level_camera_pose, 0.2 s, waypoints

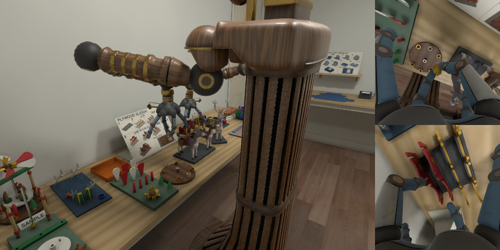R -14 596 1714, -11 99 7, -21 5 -98, 86, tips 0 -53 179, 146 0 157, 0 52 179, -146 0 157. L -111 485 1171, -1 100 -1, -55 0 84, 17, tips 0 18 179, 126 0 171, 0 -19 180, -127 0 172. Base. Camera 711, -1 35 93, 100 2 0
R496649678489599507479505402086t500500500i500500500m500500500r500500500 L472621543499600499445500584017t500500500i500500500m500500500r500500500 B500500500

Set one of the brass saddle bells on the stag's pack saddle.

R496649678489599508479505402087 L481622552500600500459500591003t500494497m499509496
